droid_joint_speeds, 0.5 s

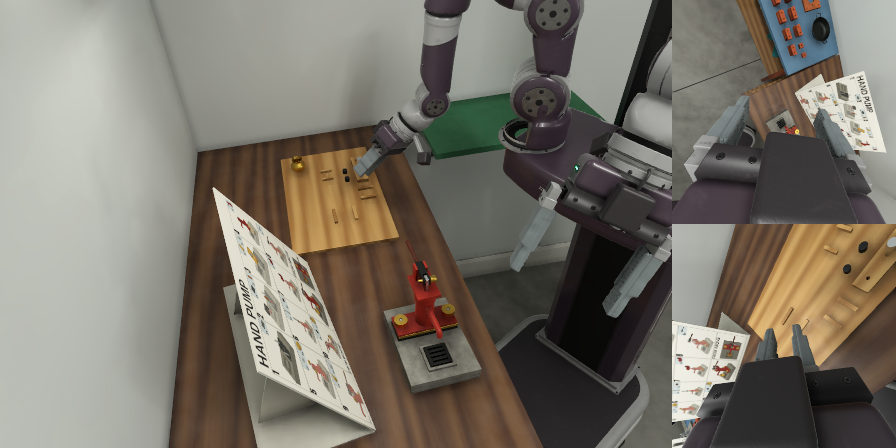R joints 58 2 50 123 -22 -39 46, 290 -458 134, 54 -41 -73, -84 -27 -46, 25. L joints -6 10 -4 103 0 41 36, 518 141 402, 50 -5 -86, 42 -86 30, 94. Torso joints 695. Base. Camera 909 292 815, -43 -62 -66, -77 63 -8

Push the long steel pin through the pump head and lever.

[0.88, 0.53, -0.21, -0.57, -1.43, -0.03, -0.57, 0.74, 0.00, 0.00, 0.00, 0.00, 0.00, 0.00, 0.00, 0.00, 0.000, 0.000, 0.000, 0.000]
